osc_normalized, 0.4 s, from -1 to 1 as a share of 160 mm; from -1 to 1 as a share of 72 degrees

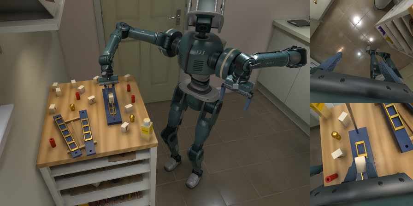R 558 -223 1065, 25 42 -88, 85 -53 -1, 25. L 309 382 1209, 0 0 -100, 0 -100 0, 110. Base. Camera 1179 680 1845, -59 -53 -61, -68 73 2

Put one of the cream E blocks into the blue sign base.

[0.012, 0.013, -0.056, 0.000, 0.000, 0.000, 1.00, 0.000, 0.000, 0.000, 0.000, 0.000, 0.000, -1.00, 0.000, 0.000, 0.000]
